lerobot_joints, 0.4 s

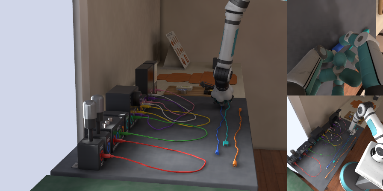R joints 34 67 103 66 -39 58, 433 -430 11, 0 -70 -72, -95 -22 22, 21, tips 0 12 128, 25 -8 147, 15 22 147, 15 -9 107, 21 8 84. Torso joints 813. Base. Camera 407 1730 519, 18 -96 -21, -98 -19 0
{"j1.pos": 34.4, "j2.pos": 66.8, "j3.pos": 102.9, "j4.pos": 65.6, "j5.pos": -39.2, "j6.pos": 58.4, "grip.pos": 13, "thumb_x.pos": 0.0, "thumb_y.pos": 12.0, "thumb_z.pos": 127.6, "index_x.pos": 24.7, "index_y.pos": -8.4, "index_z.pos": 147.0, "middle_x.pos": 15.4, "middle_y.pos": 21.7, "middle_z.pos": 146.9, "ring_x.pos": 14.7, "ring_y.pos": -8.9, "ring_z.pos": 107.3, "little_x.pos": 21.1, "little_y.pos": 8.2, "little_z.pos": 83.6, "t1.pos": 812.5, "forward.pos": 0.0, "left.pos": 0.0, "turn_left.pos": 0.0}

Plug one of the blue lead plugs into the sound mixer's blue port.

{"j1.pos": 34.4, "j2.pos": 68.5, "j3.pos": 101.7, "j4.pos": 64.8, "j5.pos": -39.4, "j6.pos": 59.4, "grip.pos": 22, "thumb_x.pos": 0.0, "thumb_y.pos": 28.1, "thumb_z.pos": 102.6, "index_x.pos": 25.4, "index_y.pos": -8.5, "index_z.pos": 147.4, "middle_x.pos": 14.7, "middle_y.pos": 22.1, "middle_z.pos": 147.3, "ring_x.pos": 12.5, "ring_y.pos": -17.1, "ring_z.pos": 93.5, "little_x.pos": 20.3, "little_y.pos": 6.7, "little_z.pos": 93.5, "t1.pos": 812.5, "forward.pos": -0.1, "left.pos": 0.0, "turn_left.pos": 0.0}
